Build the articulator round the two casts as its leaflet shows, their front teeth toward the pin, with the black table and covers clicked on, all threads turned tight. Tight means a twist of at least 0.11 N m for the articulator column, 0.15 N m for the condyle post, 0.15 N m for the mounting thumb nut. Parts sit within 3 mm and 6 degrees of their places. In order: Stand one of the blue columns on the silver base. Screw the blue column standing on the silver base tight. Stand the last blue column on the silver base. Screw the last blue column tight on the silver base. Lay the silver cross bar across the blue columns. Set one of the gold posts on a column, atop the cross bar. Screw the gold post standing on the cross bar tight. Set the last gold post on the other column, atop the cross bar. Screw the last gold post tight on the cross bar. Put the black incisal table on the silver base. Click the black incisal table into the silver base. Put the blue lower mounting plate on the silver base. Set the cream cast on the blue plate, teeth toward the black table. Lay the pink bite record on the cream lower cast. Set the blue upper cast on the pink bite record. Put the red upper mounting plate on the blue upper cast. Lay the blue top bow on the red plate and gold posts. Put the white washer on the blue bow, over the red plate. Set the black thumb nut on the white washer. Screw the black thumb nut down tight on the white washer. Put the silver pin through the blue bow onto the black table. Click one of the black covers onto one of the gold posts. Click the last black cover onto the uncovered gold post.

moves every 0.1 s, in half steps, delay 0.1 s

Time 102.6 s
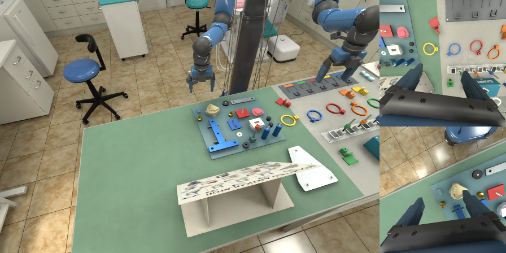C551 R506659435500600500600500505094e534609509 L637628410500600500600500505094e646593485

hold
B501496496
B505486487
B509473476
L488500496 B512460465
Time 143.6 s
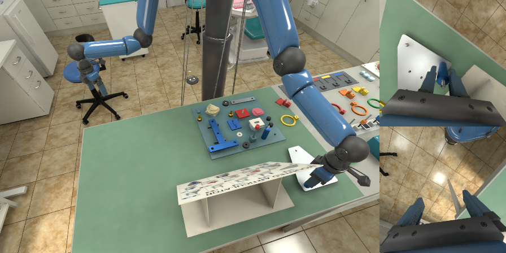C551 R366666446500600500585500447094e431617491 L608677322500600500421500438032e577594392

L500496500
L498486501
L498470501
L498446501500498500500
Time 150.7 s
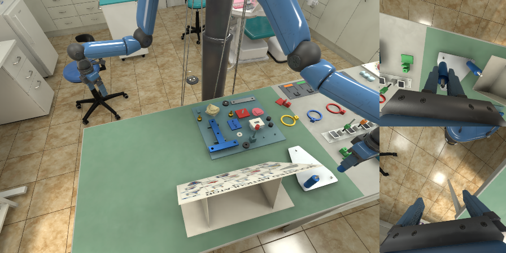C551 R366666446500600500585500447094e431617491 L634660330500600500406500467024e589591396

L500500500
hold
hold
R500506500e500506500 L500506500e500506500
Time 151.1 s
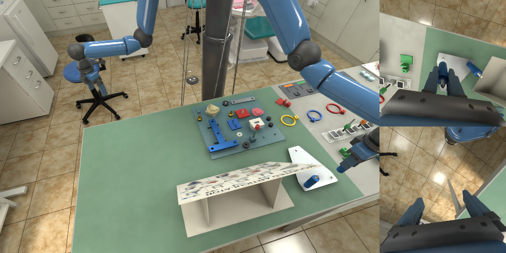C551 R366666446500600500585500447094e431617491 L634660330500600500406500467024e589591396

R500520500e500522500 L500520500e500520500
R501536502e500536500 L500534500e500536500
R500542500e500542500 L500540500e500542500
R498540501e500542500 L500538500e500542500
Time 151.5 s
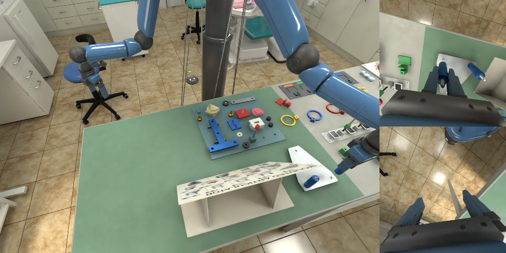C551 R366672446500600500585500447094e431623491 L634666330500600500406500467024e589597396

R498530501e500534500 L500530500e500534500
R500514500e500518500 Le500518500
hold
hold
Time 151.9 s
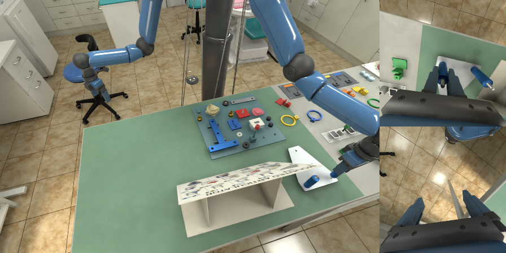C551 R366678446500600500585500447094e431628491 L634671330501600500406500467024e589602396

L498500501
hold
hold
L499506498
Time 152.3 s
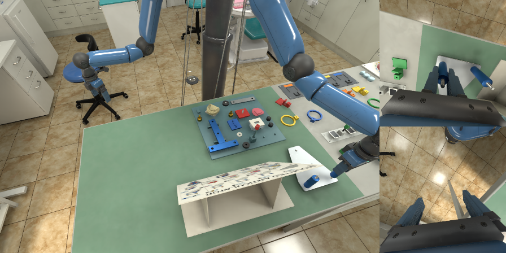C551 R366678446500600500585500447094e431628491 L634671330500600500406500467024e589602396

L498512497
L499508496
L501504497
L500504500
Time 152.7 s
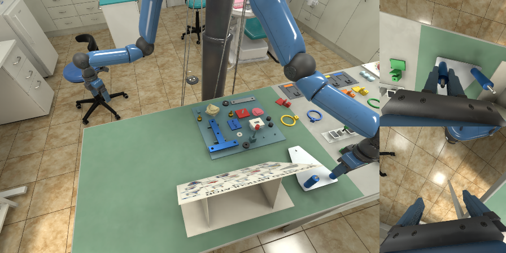C551 R366678446500600500585500447094e431628491 L634673329500600500406500467024e590601395

L500506500
L498506501
L498506501
L500508500
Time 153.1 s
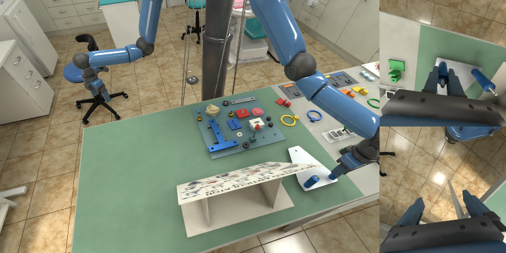C551 R366678446500600500585500447094e431628491 L634675329501600500406501467024e590601395

L500508500
hold
hold
hold
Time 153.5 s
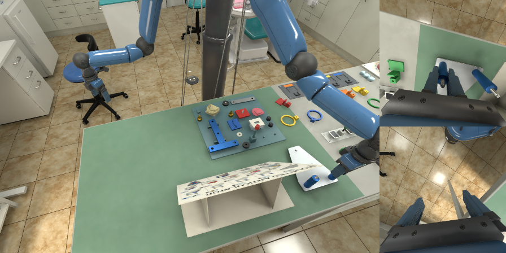C551 R366678446500600500585500447094e431628491 L634676329500600500406500467024e590600394

L500504500500546500500
L500504500500592500500
L500504500500606500500
L500504500500608500500
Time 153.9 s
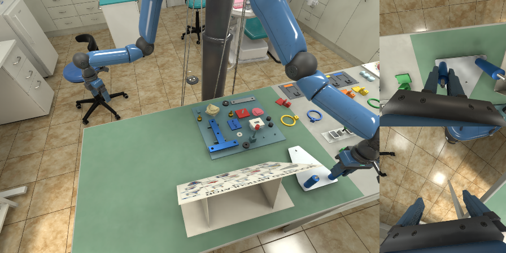C551 R366678446500600500585500447094e431628491 L634676329500600500401500511024e590600394

L500504500500608500500
L500504500500608500500
L500504500500608500500
L501504502500608500500
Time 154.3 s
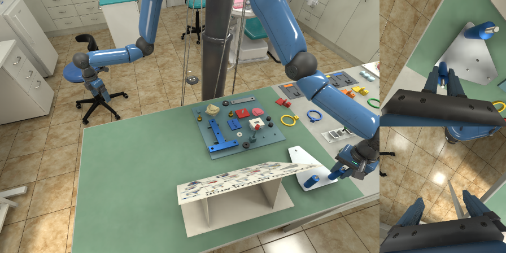C551 R366678446500600500585500447094e431628491 L634676329500600500440500580024e590600394

L501504502500608500500
L501504502500608500500
L500504500500608500500
L502504499500608500500
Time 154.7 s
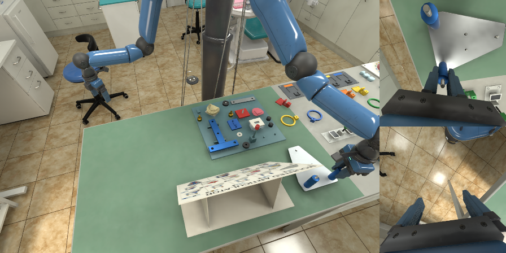C551 R366678446500600500585500447094e431628491 L634676330500600500518500598024e590600394

L502504499500608500500
L502504499499608498500
L502504499499608498500
L502504499500608500500
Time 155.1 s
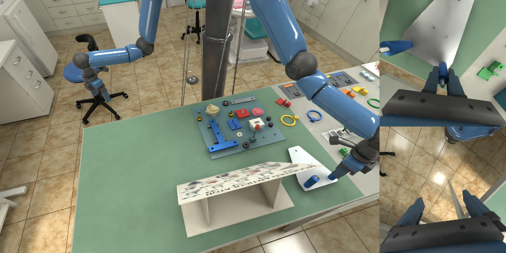C551 R366678446500600500585500447094e431628491 L634676330500600500584500554024e590600394

L502504499500608500500
L502504499500608500500
L502504499500608500500
L502504499500608500500
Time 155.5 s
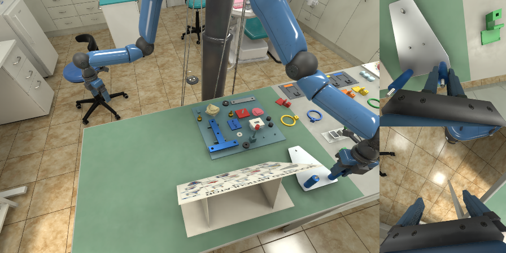C551 R366678446500600500585500447094e431628491 L634676330500600500594500465024e590599394

L502504499500608500500
L501504497500608500500
L501504497500610500500
L501504497499608498500
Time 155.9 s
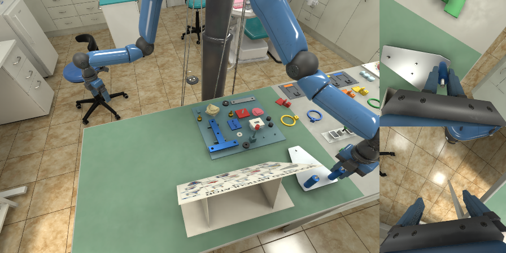C551 R366678446500600500585500447094e431628491 L634676330500600500538500407024e591599394

L499504498499608498500
L499504498500608500500
L499504498500608500500
L500504500500602500510
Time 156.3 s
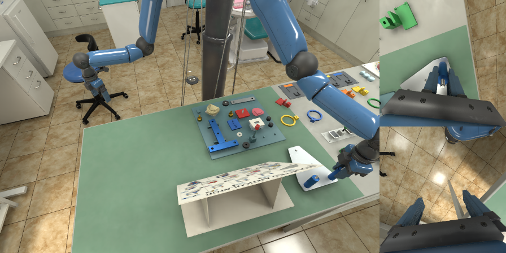C551 R366678446500600500585500447094e431628491 L634676329500600500458500409024e590599394

L500504500500564500506
hold
hold
hold
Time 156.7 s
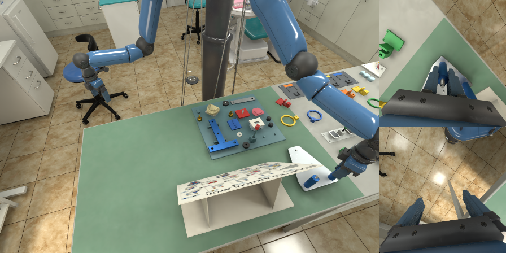C551 R366678446500600500585500447094e431628491 L634676329500600500435500424030e590600394

hold
L500500500500492500500
L500498500500452500500
L500498500500408500500
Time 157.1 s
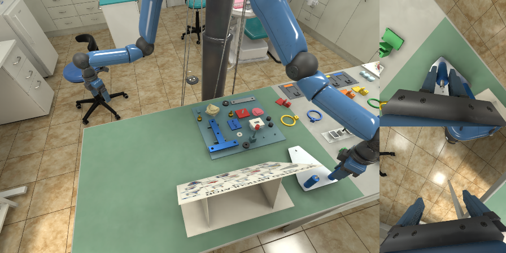C551 R366678446500600500585500447094e431628491 L634676329500600500448500415030e590599394

L500500500500388500500
L500500500500386500500
L501498502500386500500
L501498502500386500500
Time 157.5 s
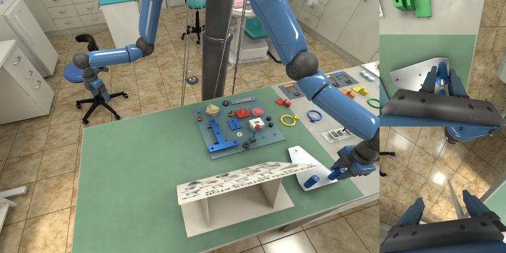C551 R366678446500600500585500447094e431628491 L634676329500600500531500405030e590599394

L501500502500384500500
L500500500500384500500
L500498500500386500500
L500498500500386500500
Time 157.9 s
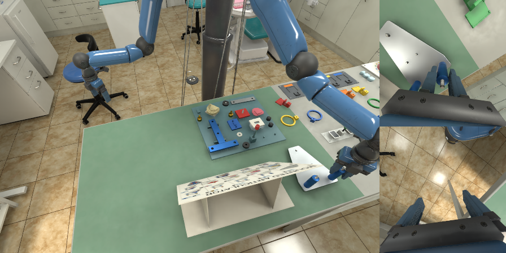C551 R366678446500600500585500447094e431628491 L634676329500600500593500464030e590599394

L501500502500384500500
L501500502500384500500
L498498501500386500500
L498498501498386501500
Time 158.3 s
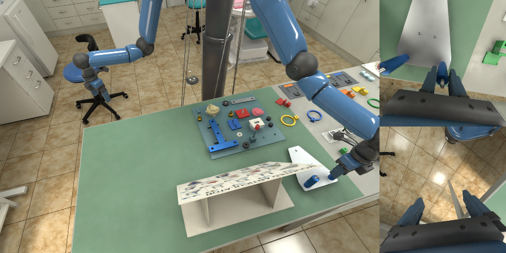C551 R366678446500600500585500447094e431628491 L634676330500600500587500550030e590600394

L500500500498386501500
L500500500501386502500
L498498501501384502500
L500498500500384500500
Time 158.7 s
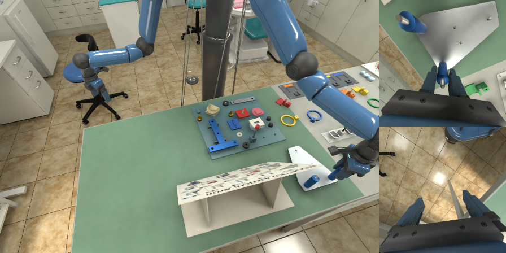C551 R366678446500600500585500447094e431628491 L634676329500600500527500596030e590600394

L500500500500386500500
L500498500500386500500
L500498500500386500500
L500500500500386500500
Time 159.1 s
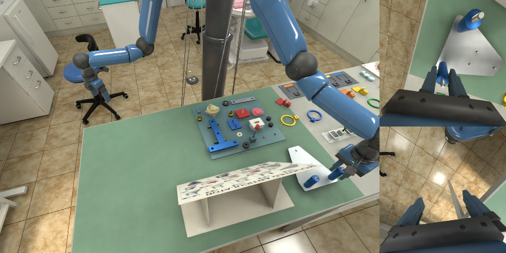C551 R366678446500600500585500447094e431628491 L634676329500600500443500582030e590600394

L500500500500384500500
L500498500500384500500
L500498500500386500500
L500500500500394500491
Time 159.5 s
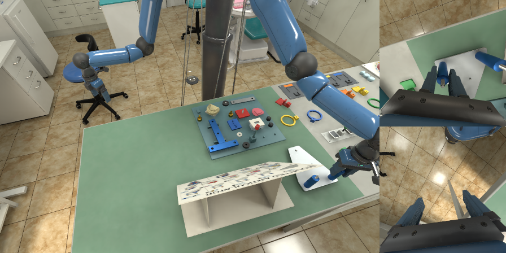C551 R366678446500600500585500447094e431628491 L634676329500600500400500497030e590600394

L500500500500434500500
L500500500500478500500
hold
hold
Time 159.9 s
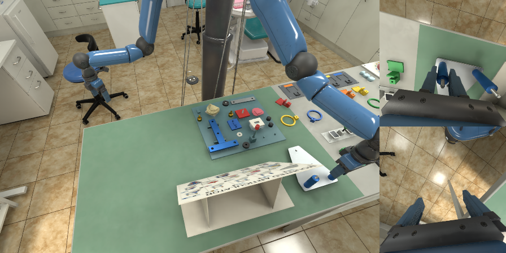C551 R366678446500600500585500447094e431628491 L634676329500600500405500468030e590600394

L500498500
hold
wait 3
L498500501500500500496
hold
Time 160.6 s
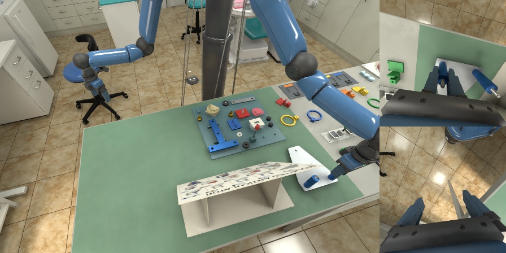C551 R366678446500600500585500447094e431628491 L634676329500600500405500468024e590600394

hold
L498500501500548500500
L498500501500598500500
L498500501500614500500
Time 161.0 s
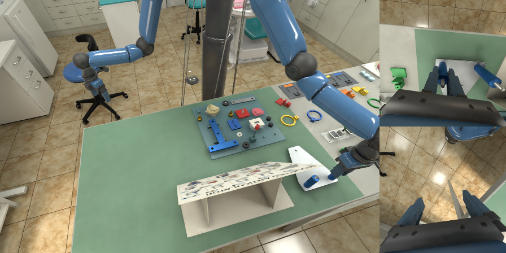C551 R366678446500600500585500447094e431628491 L634676329500600500400500493024e590600394

L501500502500614500500
L501500502500614500500
L501500502500616500500
L501500502500616500500
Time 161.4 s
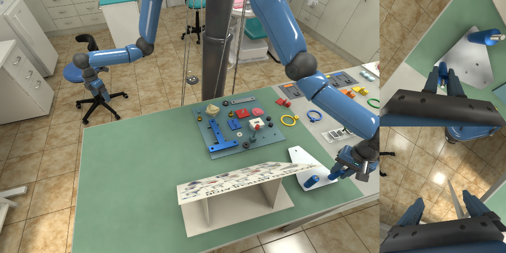C551 R366678446500600500585500447094e431628491 L634676329500600500440500580024e590600394

L501500502500614500500
L501500502500614500500
L501500502500616500500
L502500499499614498500
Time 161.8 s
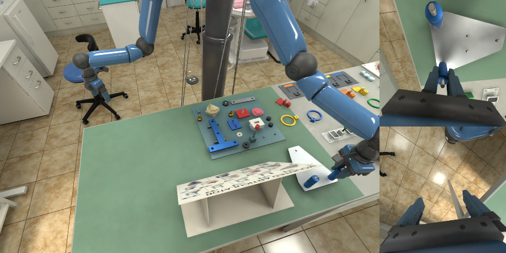C551 R366678446500600500585500447094e431628491 L634676330500600500513500599024e590600394

L502500499499614498500
L502500499500616500500
L502500499500616500500
L502500499500614500500
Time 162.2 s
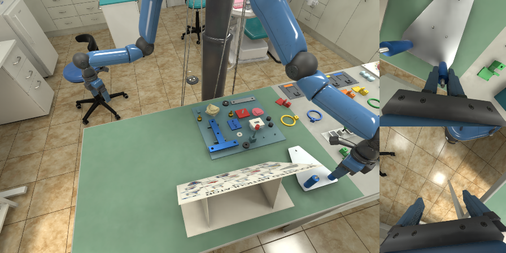C551 R366678446500600500585500447094e431628491 L634676330500600500590500543024e590600394

L502500499500614500500
L502500499499616498500
L502500499499616498500
L502500499500614500500
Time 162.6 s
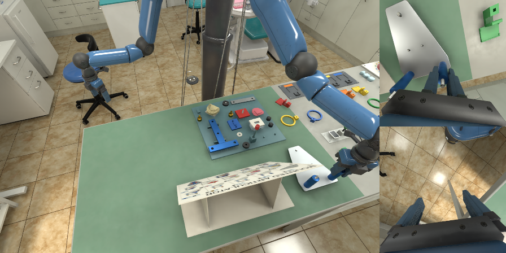C551 R366678446500600500585500447094e431628491 L634676330500600500590500457024e590600394

L502500499500614500500
L502500499500616500500
L501500497500616500500
L499500498500614500500
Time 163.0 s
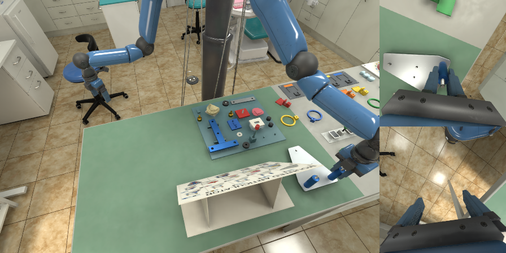C551 R366678446500600500585500447094e431628491 L634676330500600500534500406024e590599394

L499500498500614500500
L500500500500616500500
L500500500500608500510
L500500500500566500506
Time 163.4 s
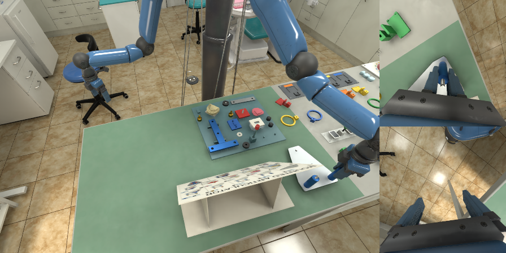C551 R366678446500600500585500447094e431628491 L634676329500600500450500413024e590599394

hold
hold
L500500500500500500500
hold
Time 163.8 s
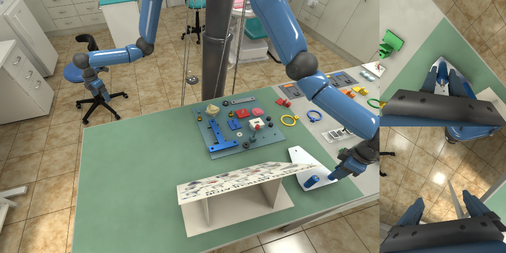C551 R366678446500600500585500447094e431628491 L634676329500600500434500425030e590599394

L500500500500492500500
L500500500500450500500
L500498500500408500500
L500498500500390500500
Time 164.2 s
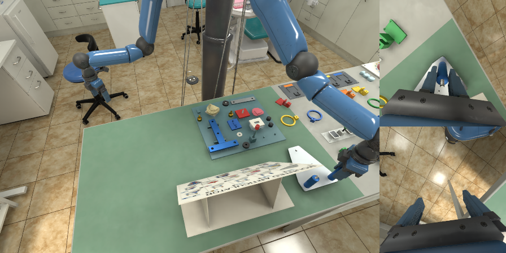C551 R366678446500600500585500447094e431628491 L634676329500600500466500406030e590599394

L500500500500384500500
L501500502500384500500
L501500502500386500500
L500500500500386500500
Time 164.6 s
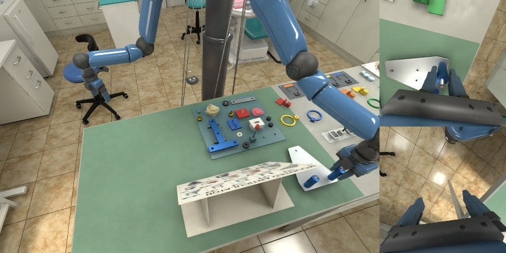C551 R366678446500600500585500447094e431628491 L634676329500600500551500414030e590599394

L500500500500384500500
L500498500500384500500
L499498503500386500500
L499500503500386500500
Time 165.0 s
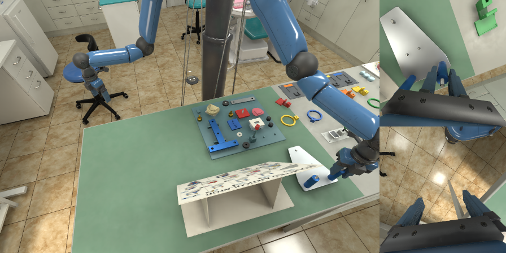C551 R366678446500600500585500447094e431628491 L634676329500600500597500475030e590599394

L500500500500386500500
L500500500500386500500
L500500500498386501500
L498500501498384501500
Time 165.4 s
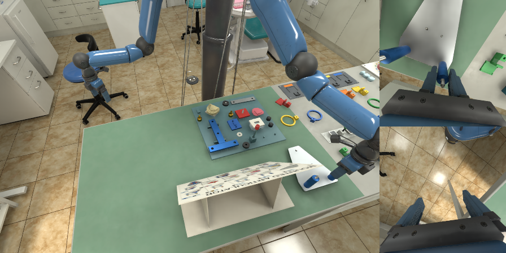C551 R366678446500600500585500447094e431628491 L634676329500600500581500559030e590600394

L499498503500384500500
L500498500501386502500
L500500500501386502500
L500500500500386500500
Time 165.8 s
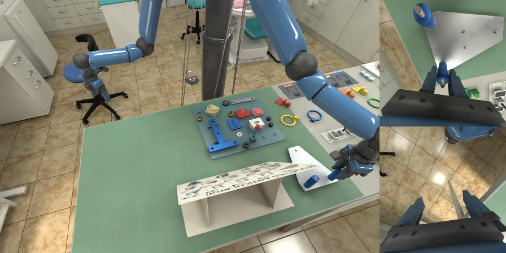C551 R366678446500600500585500447094e431628491 L634676329500600500506500600030e590600394

L500500500500384500500
L500500500500384500500
L500498500500386500500
L500498500500386500500
